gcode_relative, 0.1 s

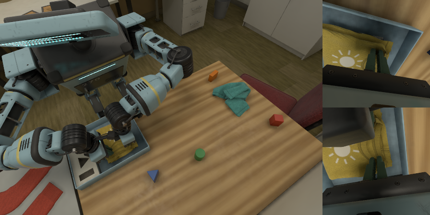R 483 -114 801, 0 23 -97, 100 -3 -1, 6. L 483 -30 799, -1 -8 -100, 100 -1 -1, 7. Base. Camera 812 -10 1456, -50 25 -83, 52 85 -6

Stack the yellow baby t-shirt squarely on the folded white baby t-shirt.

T1 G91 G1 X0.0 Y-0.1 Z6.2 A0.0 B-0.2 C0.0 S10.0
T2 G91 G1 X-0.1 Y-0.1 Z6.6 A0.0 B0.0 C0.0 S9.5
